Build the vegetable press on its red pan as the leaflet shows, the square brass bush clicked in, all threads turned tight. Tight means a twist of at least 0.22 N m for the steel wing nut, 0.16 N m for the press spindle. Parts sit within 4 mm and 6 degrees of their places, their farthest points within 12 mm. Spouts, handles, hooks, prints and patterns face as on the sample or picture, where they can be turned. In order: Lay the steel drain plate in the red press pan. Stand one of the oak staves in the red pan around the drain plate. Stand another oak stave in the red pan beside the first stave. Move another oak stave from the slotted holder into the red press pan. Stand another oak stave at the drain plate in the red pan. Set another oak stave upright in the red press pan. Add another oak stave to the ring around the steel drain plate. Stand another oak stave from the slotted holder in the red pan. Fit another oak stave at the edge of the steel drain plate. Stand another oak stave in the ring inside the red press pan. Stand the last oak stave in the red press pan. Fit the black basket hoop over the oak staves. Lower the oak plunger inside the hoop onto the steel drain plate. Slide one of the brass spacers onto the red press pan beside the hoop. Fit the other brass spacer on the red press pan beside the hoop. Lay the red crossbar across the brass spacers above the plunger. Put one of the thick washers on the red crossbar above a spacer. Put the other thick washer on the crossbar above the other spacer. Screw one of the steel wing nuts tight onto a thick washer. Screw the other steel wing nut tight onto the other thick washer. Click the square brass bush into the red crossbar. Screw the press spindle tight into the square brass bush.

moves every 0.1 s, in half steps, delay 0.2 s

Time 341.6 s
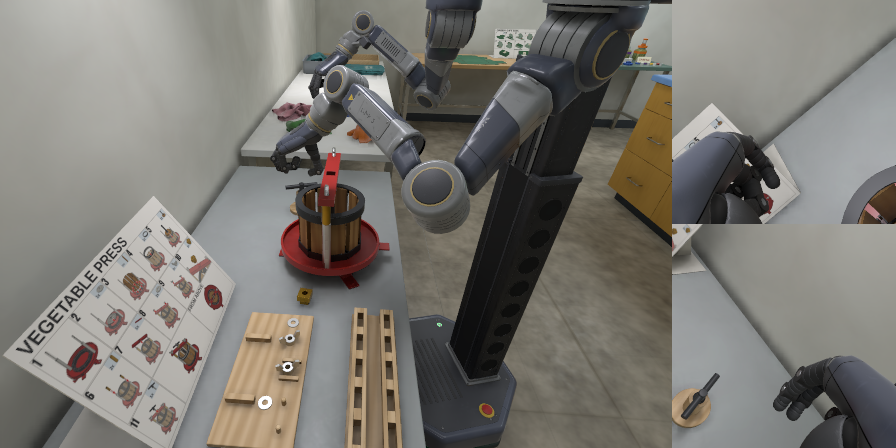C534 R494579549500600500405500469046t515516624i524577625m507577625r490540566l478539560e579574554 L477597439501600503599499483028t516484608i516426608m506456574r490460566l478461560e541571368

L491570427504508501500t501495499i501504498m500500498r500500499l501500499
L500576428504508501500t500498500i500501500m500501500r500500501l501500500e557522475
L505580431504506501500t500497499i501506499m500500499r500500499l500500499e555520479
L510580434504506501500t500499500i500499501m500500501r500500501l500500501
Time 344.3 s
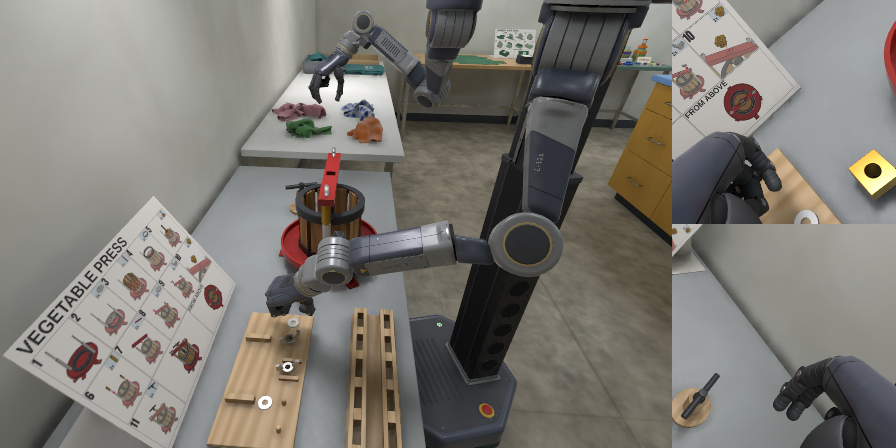C534 R494579549500600500405500469046t515516624i524577625m507577625r490540566l478539560e579574554 L477659392504599511595500468020t516478606i517429608m506456574r490460566l478461559e571584359

L503540499
L503534499
L503520499
hold
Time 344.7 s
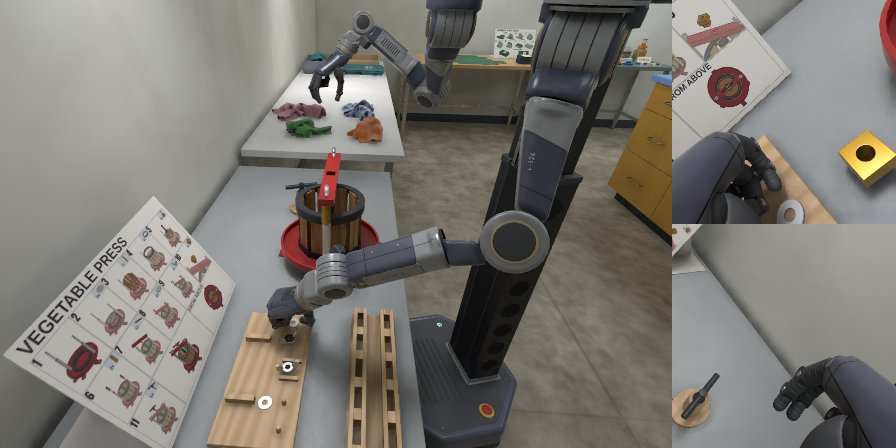C534 R494579549500600500405500469046t515516624i524577625m507577625r490540566l478539560e579574554 L477666392504599511595500468020t516478606i517429608m506456574r490460566l478461559e569585361

hold
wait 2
L500500500
Lt501495500i501505500
L503500499
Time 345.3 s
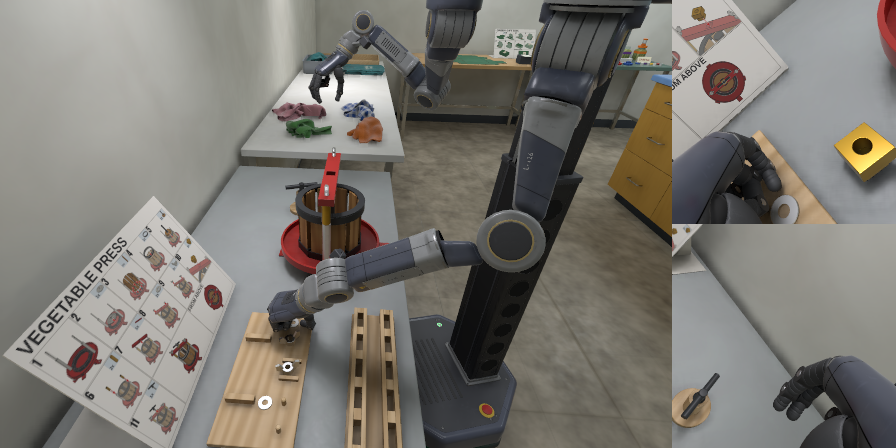C534 R494579549500600500405500469046t515516624i524577625m507577625r490540566l478539560e579574554 L477668392504599511595500468020t516478606i517429608m506456574r490460566l478461559e568585362

Li500505500
Lt500498500i500505500
Lt500499500i500505500
Lt500498500i500505500
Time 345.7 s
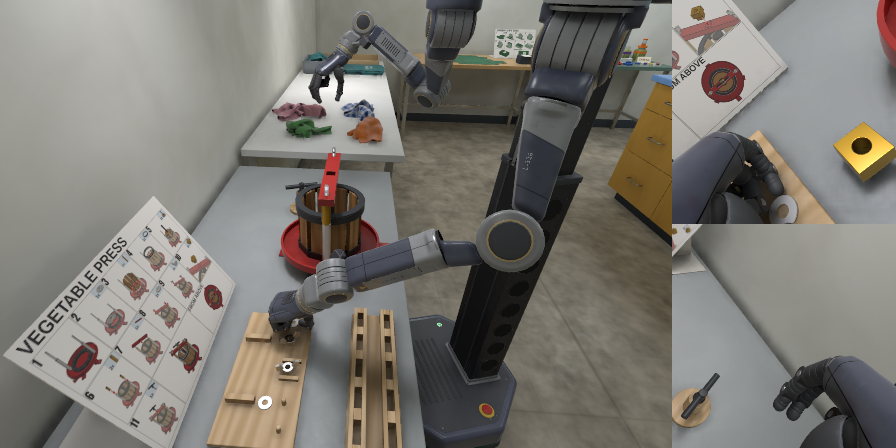C534 R494579549500600500405500469046t515516624i524577625m507577625r490540566l478539560e579574554 L477668392504599511595500468013t517473606i518434608m506456574r490460566l478461559e568585362

Lt500500499i500501499r500500499
L501502498t500497498i500503498m500500497r500500497l501500498
hold
Lt501496499i501505499m500500497r500500497l501500497
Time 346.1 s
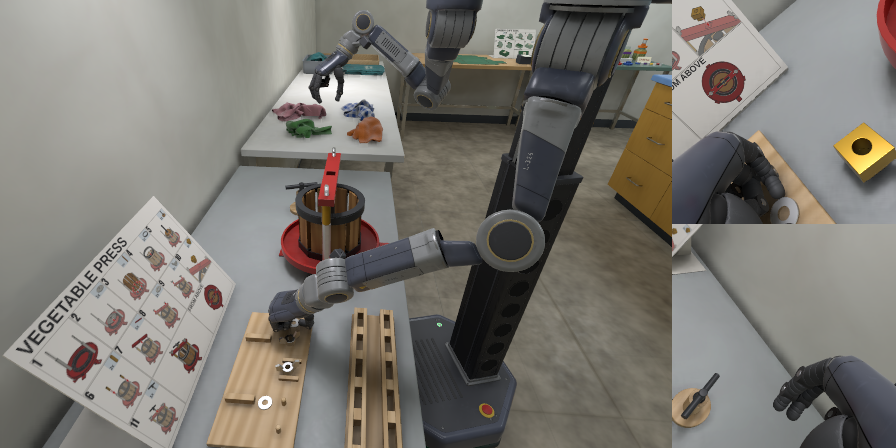C534 R494579549500600500405500469046t515516624i524577625m507577625r490540566l478539560e579574554 L477668392504599511595500468012t517474607i518436608m506456574r490460566l478461559e568585362

L503500499t500496499m500500497r500500497
Lm500500497r500500497l500500498
Lm500500497r500500497l500500498
hold
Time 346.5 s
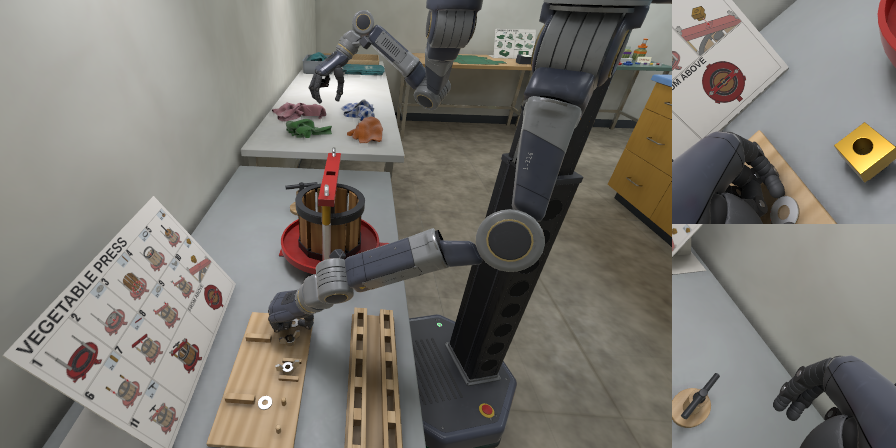C534 R494579549500600500405500469046t515516624i524577625m507577625r490540566l478539560e579574554 L477668392504599511595500468012t517473607i518436608m506456570r490460562l479461556e568585362

Lm500500497r500499498l500499498
hold
hold
L503484499m500499498r500499498l500499499
L501460503
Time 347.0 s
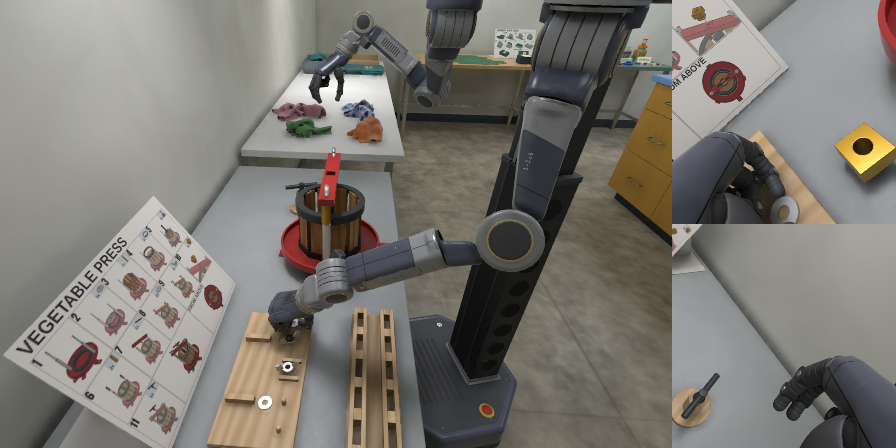C534 R494579549500600500405500469046t515516624i524577625m507577625r490540566l478539560e579574554 L477668392504599511595500468012t517473607i518436608m506456566r490459559l479460553e568585362

L494434513t500497498m500499499r500499499
L488416526502498501500m500500501
L483406537m500501503r500500502l501500501
L479404543500498500500e477484487
